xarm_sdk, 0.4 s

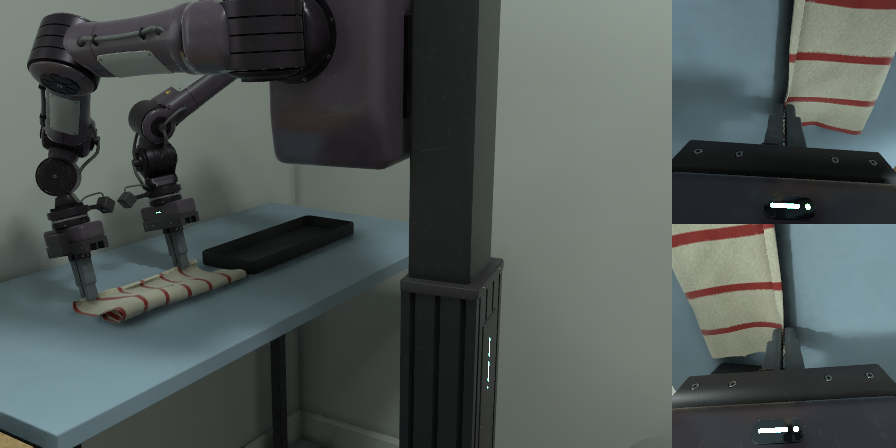R 475 -128 23, -25 4 -97, 95 -16 -25, 2. L 512 89 23, -25 4 -97, -95 16 26, 2. Base. Camera -403 1057 461, 40 -88 -24, -91 -42 -1
right.set_servo_cartesian([475.4, -127.6, 23.0, -165.3, 0.2, 80.4])
right.set_gripper_position(18)
left.set_servo_cartesian([512.5, 89.3, 23.0, 165.1, 0.0, -99.7])
left.set_gripper_position(14)
base.move(0.0, 0.0, 0.0)

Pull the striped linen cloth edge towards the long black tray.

right.set_servo_cartesian([476.5, -127.9, 19.3, -165.1, 0.0, 80.4])
right.set_gripper_position(126)
left.set_servo_cartesian([512.9, 88.6, 19.0, 165.1, 0.1, -99.7])
left.set_gripper_position(123)
